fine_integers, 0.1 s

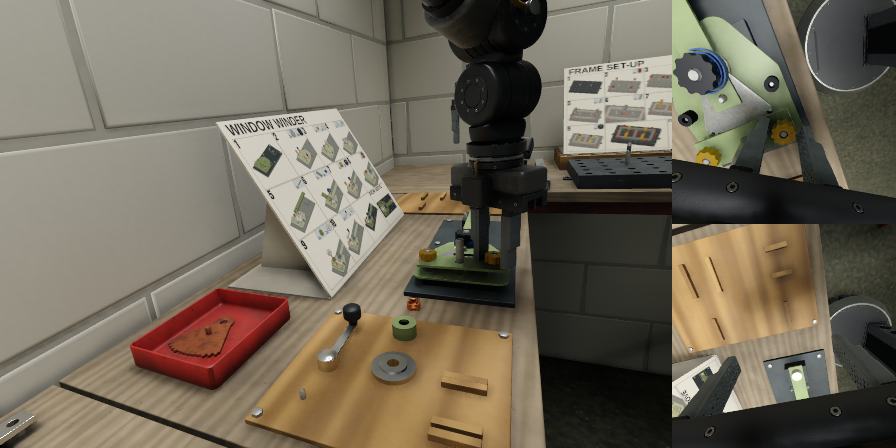R 484 -323 1033, 0 0 -100, -98 -20 0, 100. L 362 51 915, 0 0 -100, -92 40 1, 32. Base. Camera 236 549 1126, 59 -75 -29, -80 -59 -11
48443,-32289,103262,-24343,19818,35,10022,36196,5110,91451,17172,-26291,-93,3232,0,0,0

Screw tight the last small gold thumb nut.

48443,-32290,103266,-24343,19818,37,10022,36204,5109,91445,17179,-26284,-95,32,1,0,1
